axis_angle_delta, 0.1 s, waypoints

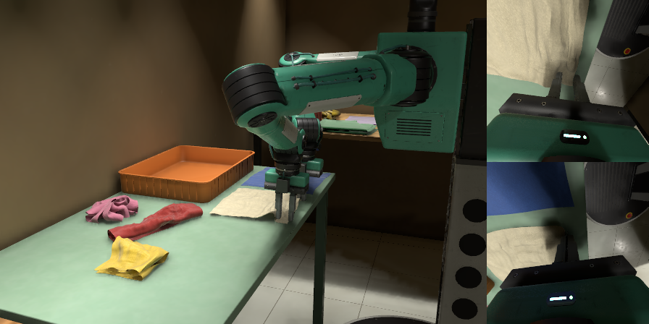R 357 48 13, 3 1 -100, -100 0 -3, 2. L 357 229 19, 4 1 -100, -100 1 -4, 23. Base. Camera 20 1396 489, 35 -90 -26, -93 -36 -1

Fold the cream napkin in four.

right position: 0.1 -0.1 -0.2; rotation: 0.26 0.59 -0.76 0.2; gripper: 0.4
left position: 0.3 0.2 0.3; rotation: -0.62 0.26 0.74 0.4; gripper: 2.7
base: -0.1 0.0 0.0
